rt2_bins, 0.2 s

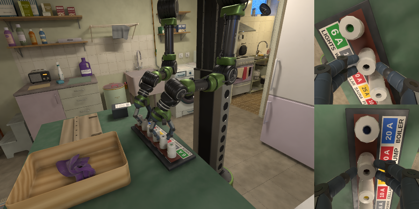R 471 -32 100, -1 1 -100, -100 4 1, 28, tips 0 -24 144, 12 20 145, -12 21 146. L 501 170 99, -1 1 -100, 82 -57 -1, 29, tips 0 24 145, 12 -22 146, -12 -22 146. Base. Camera 902 685 529, -55 -74 -38, -78 62 -7

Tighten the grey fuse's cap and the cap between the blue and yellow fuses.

0 128 128 128 128 129 45 228 128 128 129 128 128 129 128 127 128 128 128 128 127 128 44 228 128 124 126 128 131 127 128 131 127 128 128 128
